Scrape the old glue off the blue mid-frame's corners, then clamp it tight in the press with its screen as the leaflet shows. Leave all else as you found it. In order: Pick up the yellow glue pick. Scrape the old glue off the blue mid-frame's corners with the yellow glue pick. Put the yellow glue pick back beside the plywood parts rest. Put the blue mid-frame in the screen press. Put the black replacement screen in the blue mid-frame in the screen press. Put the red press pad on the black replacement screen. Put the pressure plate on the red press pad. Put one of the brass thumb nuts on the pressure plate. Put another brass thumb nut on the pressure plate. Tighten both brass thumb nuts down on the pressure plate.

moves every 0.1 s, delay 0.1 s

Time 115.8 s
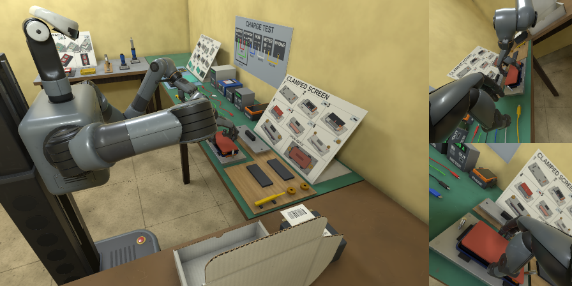C533 R510638469502600501593498536065t517507624i527588625m506588625r486542556e488563372 L472619512521598494418521554040t517482623i526425625m506425624r487459567e388643512

hold
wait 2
R500500499t500505500i500497500m500498500
R500500499500501500500t500499500i500499500m500499500
Ri500501500m500501500
R500498500500500500500t500499500i500502500m500502500
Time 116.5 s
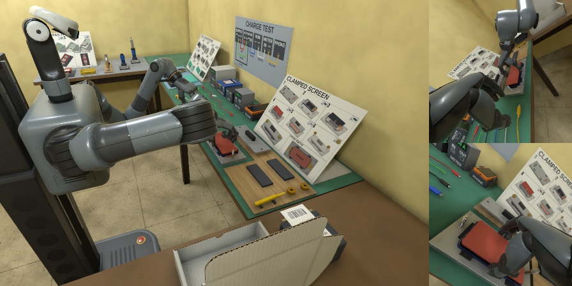C533 R510640468502600501593498536066t516506624i527588625m506588625r486542556e488564372 L472619512521598494418521554040t517482623i526425625m506425624r487459567e388643512

R500490500t500499500i500503500m500503500
R500481501t500498500i500503500m500503500e497488498
R504474503t500496500i500504500m500504500e496485499
R509474506i500502500m500502500r500499505e496488502
R522482514499500501500e498497510
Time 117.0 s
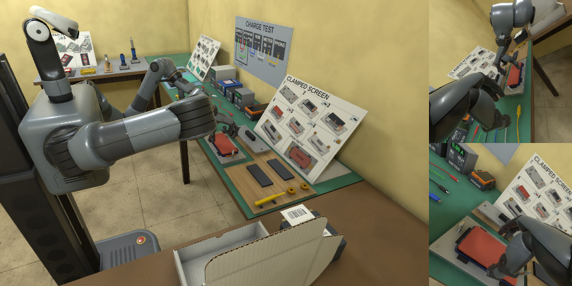C533 R510633469502600501593498536073t516503624i528592625m506592625r486542556e487560372 L472619512521598494418521554040t517482623i526425625m506425624r487459567e388643512

R534491522r500499505e499504521
R542498526500499501500r500499506e499509527
R543500527500499501500e497512530
R538501525r500500504
R532501521
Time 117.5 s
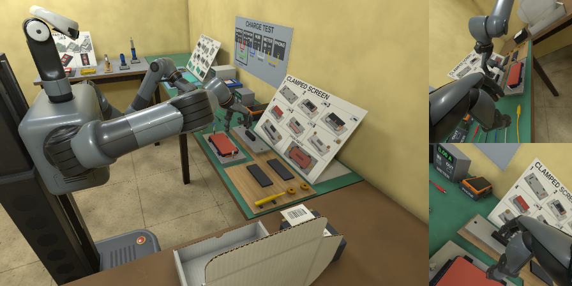C533 R528628480500600500593500537076t516501623i528593625m506593625r487540565e486563383 L472619512521598494418521554040t517482623i526425625m506425624r487459567e388643512

R522503514r500500501
R512505508
R505504503
R502502500500500500500
hold
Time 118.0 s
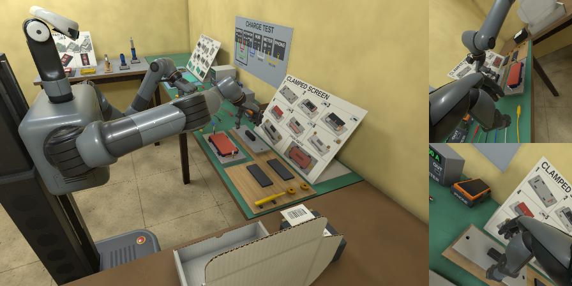C533 R539629487500600500593500537076t516500623i528593625m506593625r487540567e484568393 L472619512521598494418521554040t517482623i526425625m506425624r487459567e388643512

hold
hold
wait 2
R504501493t501506500i499494500m500495500
R507504486t501511500i499489500m500489500
R507509485501500500500t500512500i499488500m500488500
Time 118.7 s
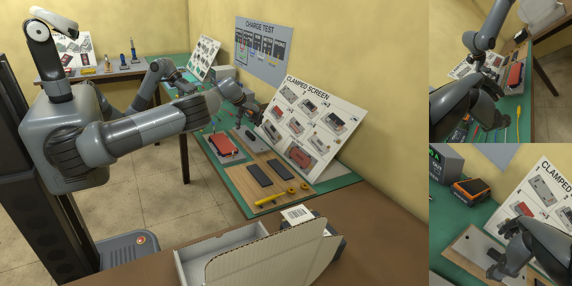C533 R539630486500600500593500537074t516502624i528592625m506592625r487540567e485568392 L472619512521597494418521554040t517482623i526425625m506425624r487459567e388643512

R505513489t500512500i499488500m500488500
R503514494t500511500i499488500m500488500e502503496
R501513498t500510500i499489500m500488500
R500511500t500508500i500495500m500494500
R500509500t500502500i500497500m500496500
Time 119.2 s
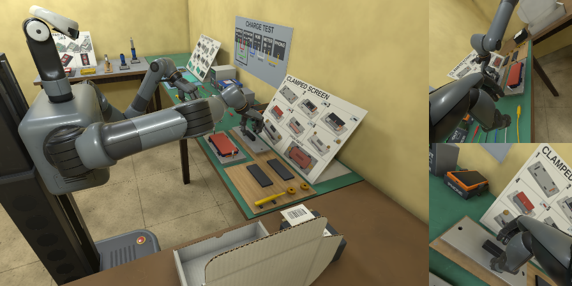C533 R542636481500600500593500537037t517519624i526572625m506573625r487540567e486570388 L472619512521598494418521554040t517482623i526425625m506425624r487459567e388643512

R500505500t500503500
Rt500504499i500496499m500496499r500500499
Rt500501500i500499500m500499500r500499500
Rt500501500r500500501
Rt500501500i500499500m500498500r500500501
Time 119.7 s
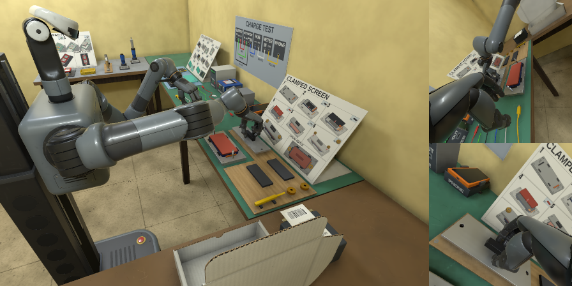C533 R542639481500600500593500537027t517525623i525568625m506568625r487540567e487572388 L472619512521598494418521554040t517482623i526425625m506425624r487459567e388643512

Rt500504500i500495500m500495500
R500500500500501500500t500504500m500495500
Rt500504500i500496500m500495500
R500500500500499500500t500504500i500495500m500495500
Rt500504500m500495500
R499500500500501500500t500504500i500495500m500500499
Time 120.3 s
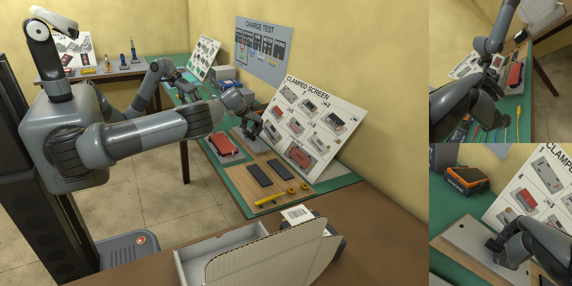C533 R542639481500600500593500537016t517530623i525563625m506562625r487540567e487572388 L472619512521598494418521554040t517482623i526425625m506425624r487459567e388643512

R499500500500501500500t500501500i500499500m500498499
R499500500500499500500t501514495i499493497m500491496r500500498
Rt503527489i499486494m500484493r500500497
R499500500500501500500t505536482i498480491m500480490r500500497
Rr500500497
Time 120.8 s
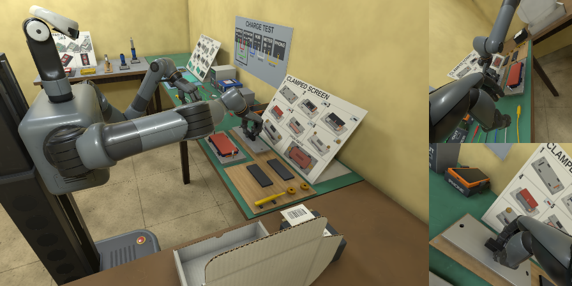C533 R542639481500600500593500537011t517533623i525560624m506560624r487540566e487572388 L472619512521598494418521554040t517482623i526425625m506425624r487459567e388643512

R500498500500500500500r500500497
R500495499m500480490r500500497
R500491499r500500497
R500483500
R499477500r500500497
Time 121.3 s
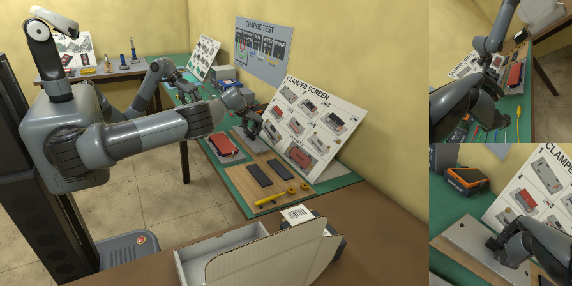C533 R542638481500600500593500537010t516534623i525560624m506560625r487540561e487571388 L472619512521598494418521554040t517482623i526425625m506425624r487459567e388643512

R495471498e498483495
R488471495e498479490
R475479489r500501499
R462490485
R455496482499500499500
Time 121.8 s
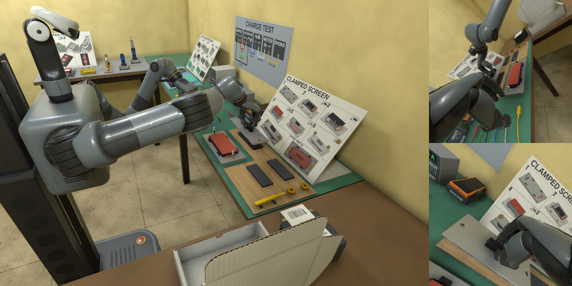C533 R536626479500600501593500537010t516534623i525560624m506560625r487540558e486563383 L472619512521598494418521554040t517482623i526425625m506425624r487459567e388643512

R453498481t506534483r500501499e499486477
R457499483e498488481
R464499486e499493486
R477503491e500497492
R488506495e500499497
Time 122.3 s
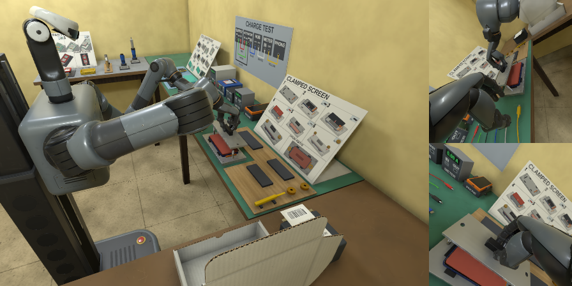C533 R514625470501600500593499537010t517534623i525560624m506560625r487542557e486557371 L472619512521597494418521554040t517482623i526425625m506425624r487459567e388643512

R495505498
hold
hold
hold
hold
hold
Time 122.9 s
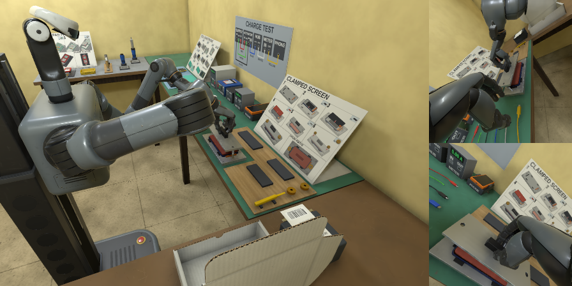C533 R510627469500600500593500537010t517534623i525560624m506560625r487542557e486557371 L472619512521598494418521554040t517482623i526425625m506425624r487459567e388643512

hold
R499500500
R499501500500499499500
R498501500500498499500
R498501500500498499500
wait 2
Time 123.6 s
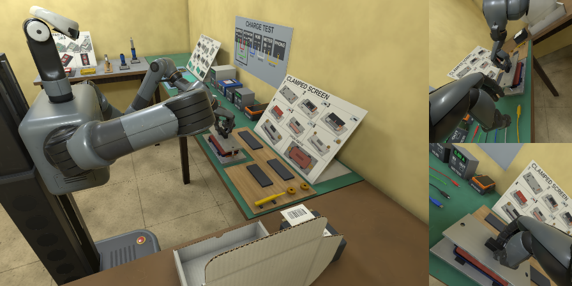C533 R510628469501600500592499538010t517534623i525560624m506560625r487542557e486558371 L472619512521598494418521554040t517482623i526425625m506425624r487459567e388643512

hold
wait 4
R500500500500499499500
R500501500
R500503499
R500504500
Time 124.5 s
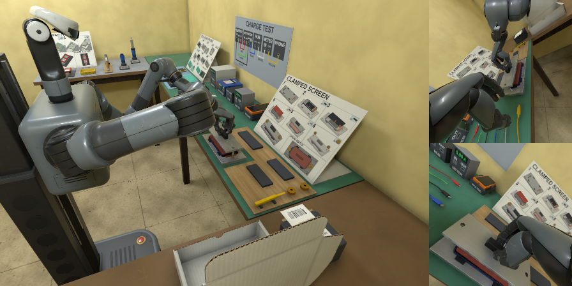C533 R510629469502600500592498540010t517534623i525560624m506560625r487542557e487558371 L472619512521598494418521554040t517482623i526425625m506425624r487459567e388643512

R500507500
R499508500
R499505500
hold
hold
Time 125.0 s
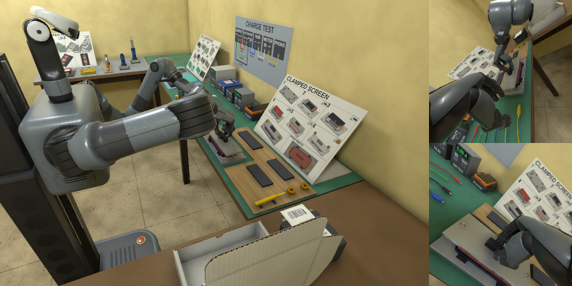C533 R510633469502600500592498540010t517534623i525560624m506560625r487542557e487560371 L472619512521598494418521554040t517482623i526425625m506425624r487459567e388643512

hold
R500501499
R500504500
R500506500
R499505500
hold
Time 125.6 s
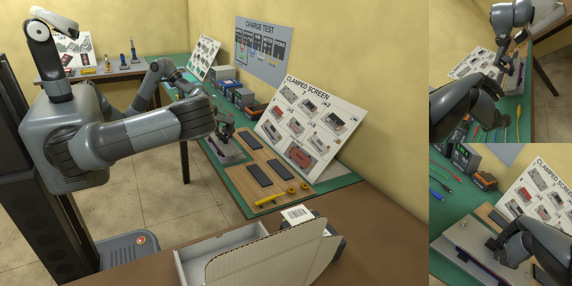C533 R510635469502600500592498540010t517534623i525560624m506559625r487542557e488561372 L472619512521598494418521554040t517482623i526425625m506425624r487459567e388643512

hold
R500500500
hold
R500499500t504526489i499485494m500485492r500501500
Rt501509498i500495499m500495498
Rt500499500i500501500m500501500r500499500
Rt500499500i500501500m500501500r500499500
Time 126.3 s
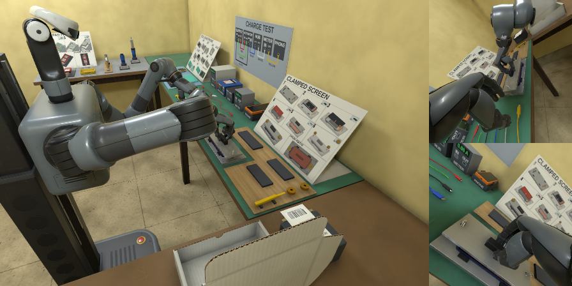C533 R510636469502600500592498540011t517533623i525560624m506560625r486543557e488562372 L472619512521598494418521554040t517482623i526425625m506425624r487459567e388643512

Rt500499500i500502500m500502500
Rt500499500i500502500m500502500
R500499499t500495500i501506500m500506500r500500502
R500491499t500489500i501511500m500511500r500499505
R501483497500499500500t500488500i501511500m500511499r500498506e497489493
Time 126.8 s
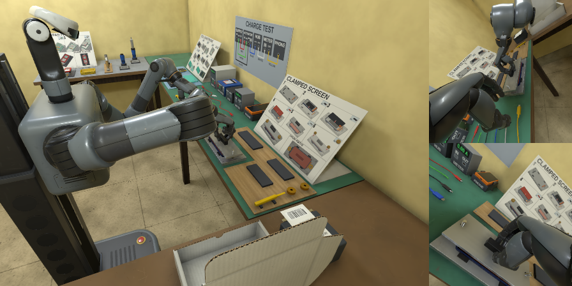C533 R510635469502600500592498540021t517528623i525566625m506566625r487542558e488562372 L472619512521598494418521554040t517482623i526425625m506425624r487459567e388643512

R507480489500495500500t500492500r500499506e497488483
R515483480500491501500r500500505e497491471
R525490469500487501500e497497459
R531498461500483501500r500500502e495501453
R533500458500481501500e492502454
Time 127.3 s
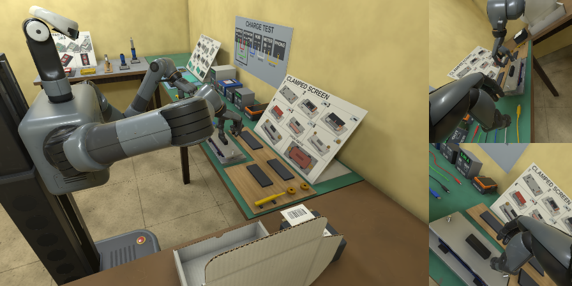C533 R518627459502600500584498554040t517519623i526575625m506575624r487540566e486558360 L472619512521597494418521554040t517482623i526425625m506425624r487459567e388643512

R532501458500481501500e490502459
R532500459500481500500e489502465
R532500459500481501500e490502472
R532500459500481501500e491502478
R532500459500481501500
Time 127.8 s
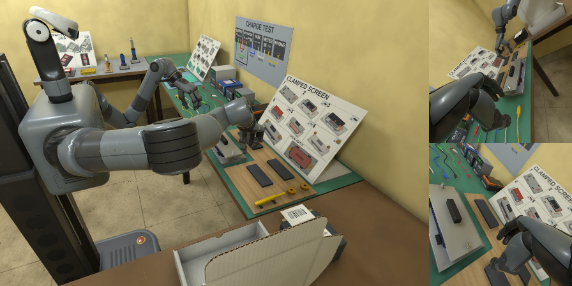C533 R535627436501600501561498579040t517518623i526575625m506575624r487540566e481559339 L472619512521597494418521554040t517482623i526425625m506425624r487459567e388643512

R532499459500481501500
R532499459500480501500
R532499459500480500500
R531500460500480500500
R531500461501481500500e510516511
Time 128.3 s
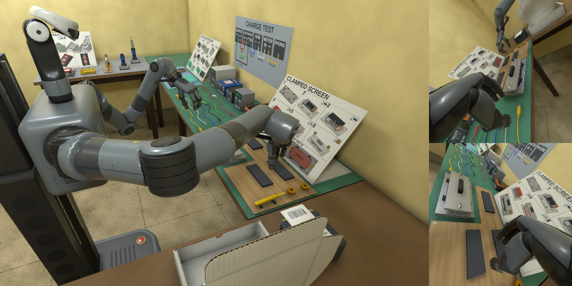C533 R553627413501600501531498595040t517518623i526575625m506575624r487540566e481565333 L472619512521597494418521554040t517482623i526425625m506425624r487459567e388643512

R530501463501482500500e512514518
R522507472500486500500
R514513482500491500500
R508516491500496500500
R504514496
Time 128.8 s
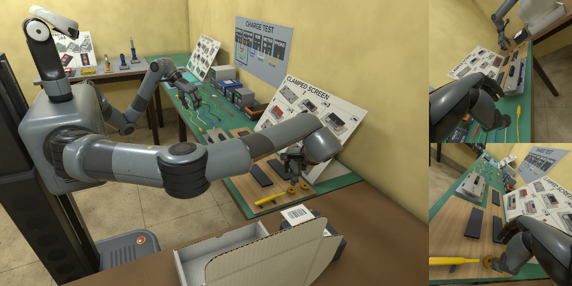C533 R565630399500600502507498600040t517518623i526575625m506575624r487540566e486573340 L472619512521598494418521554040t517482623i526425625m506425624r487459567e388643512

R501509499
hold
hold
hold
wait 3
R500506495
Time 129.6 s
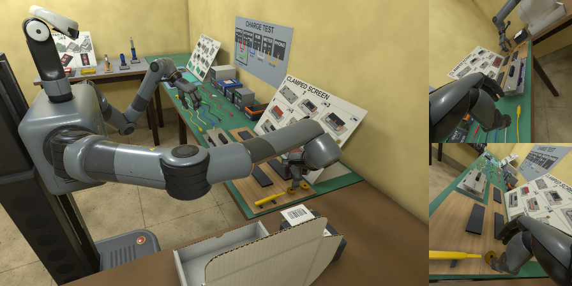C533 R566634398500600502506498600040t517518623i526575625m506575624r487540566e486576342 L472619512521598494418521554040t517482623i526425625m506425624r487459567e388643512

R500512491
R501515493499500501500
R501514498
R500513501
R499510500
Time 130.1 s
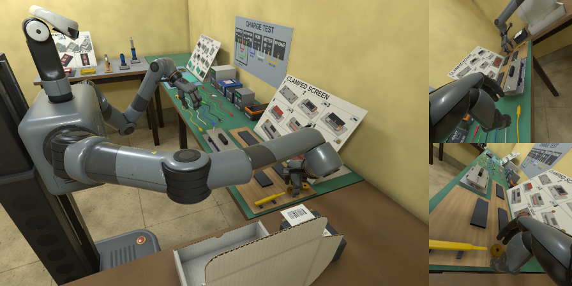C533 R566641395500600501506499600040t517518623i526575625m506575624r487540566e487578342 L472619512521598494418521554040t517482623i526425625m506425624r487459567e388643512

R500505500
hold
R500500500
hold
Rt500503500i500497500m500498500
Rt500505500i500495500m500496500
Rm500496500
